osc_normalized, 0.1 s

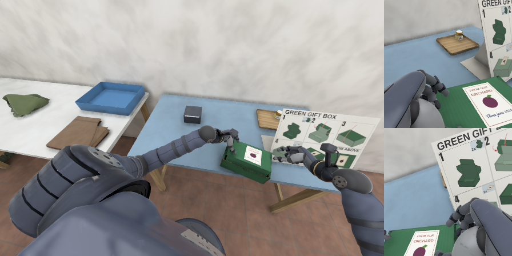R 577 -102 173, -1 74 -67, 99 -11 -13, 29, tips 15 17 124, 15 77 125, 7 44 75, -10 41 66, -21 39 60. L 544 72 128, 11 -60 -80, -99 -16 -2, 38, tips 16 -10 124, 15 -83 125, 6 -43 74, -10 -40 66, -21 -39 60. Base. Head 35 48. Camera 115 45 674, 55 38 -74, 57 -82 0

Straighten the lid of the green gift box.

[0.000, 0.000, 0.000, 0.000, 0.000, 0.000, 0.40, 0.000, 0.000, 0.000, 0.000, 0.000, 0.000, 0.000, 0.000, 0.000, 0.000, 0.000, 0.000, 0.000, 0.000, 0.000, -0.002, -0.001, -0.036, 0.000, 0.000, 0.000, 0.21, 0.000, 0.000, 0.000, 0.000, 0.000, 0.000, 0.000, 0.000, 0.000, 0.000, 0.000, 0.000, 0.000, 0.000, 0.000, 0.000, 0.000, 0.000, 0.000, 0.000]
